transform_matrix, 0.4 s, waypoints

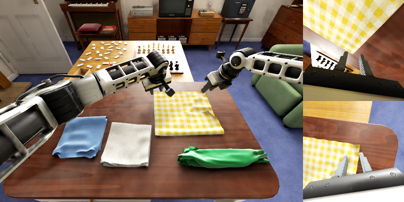R 608 -261 857, 34 19 -92, 38 -92 -4, 34. L 600 -22 855, 41 -2 -91, -32 93 -17, 34. Base. Head 0 46. Camera 121 0 1276, 70 0 -71, 0 -100 0
right matrix: 0.857 0.384 0.342 0.608 0.339 -0.922 0.187 -0.261 0.388 -0.044 -0.921 0.857; gripper: 0.034
left matrix: -0.856 -0.321 0.406 0.600 -0.360 0.933 -0.022 -0.022 -0.371 -0.165 -0.914 0.855; gripper: 0.034
base: 0.000 0.000 0.000
head: 0.000 0.797

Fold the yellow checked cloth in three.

right matrix: 0.928 0.003 0.372 0.635 0.003 -1.000 0.001 -0.257 0.372 0.001 -0.928 0.842
left matrix: -0.860 -0.004 0.511 0.628 -0.006 1.000 -0.003 -0.025 -0.511 -0.005 -0.860 0.841
